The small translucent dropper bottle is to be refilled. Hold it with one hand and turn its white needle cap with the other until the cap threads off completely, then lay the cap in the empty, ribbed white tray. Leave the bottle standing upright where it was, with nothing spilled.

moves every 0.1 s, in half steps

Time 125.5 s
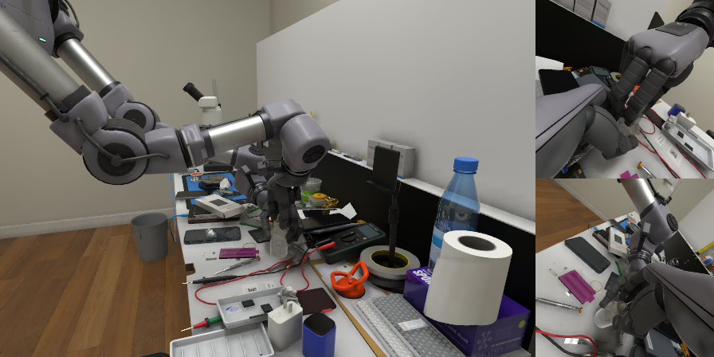C516 R508574415500600499472501596026t515524624i522566625m505565625r488542557l472540552e437527376 L507584415489550414401501514031t517476624i523430625m505429624r488457556l472460551e419522452

R497500500501584501500t500501500r500499505l500499505
R497500500500566500500t500502500r500499505l500500504
R496502501500538500500i500499500r500499504
R497502500
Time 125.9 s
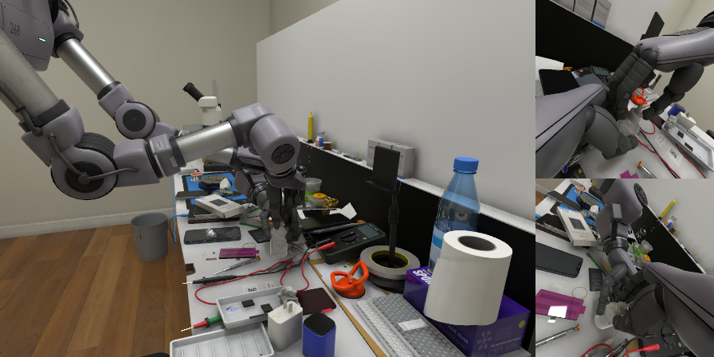C516 R508574415499600500527500596028t515525624i522569625m505568625r489541565l473538559e426532377 L507584415489550414401501514031t517476624i523430625m505429624r488457556l472460551e419522452

hold
Rr500500501
hold
hold
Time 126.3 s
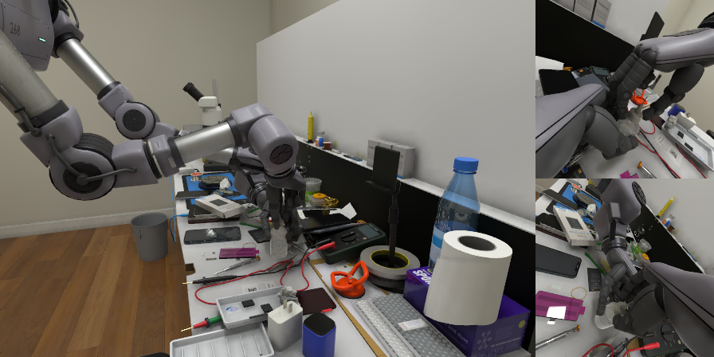C516 R508574415500600500528500596028t515525624i522568625m505568625r489540566l473538559e425533377 L507584415489550414401502514031t517476624i523430625m505429624r488457556l472460551e419522452

R496502501
hold
hold
hold
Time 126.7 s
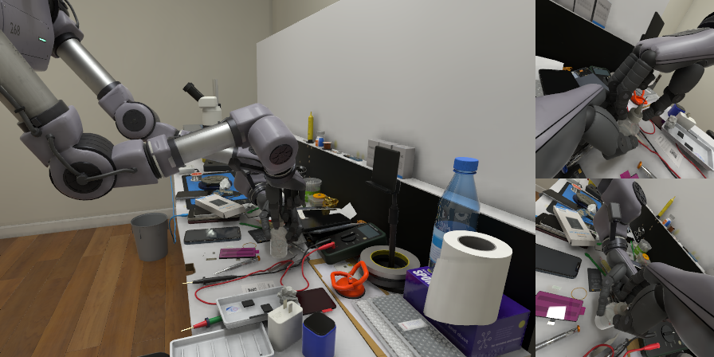C516 R508574415500600500528500596028t515525624i522568625m505568625r489540566l473538559e425533377 L507584415489550414401502514031t517476624i523430625m505429624r488457556l472460551e419522452

Rt500502500i500497500m500497500
Rt500503500i500495500m500495500
R496502499m500495500
Rt500498500i500495500m500495500
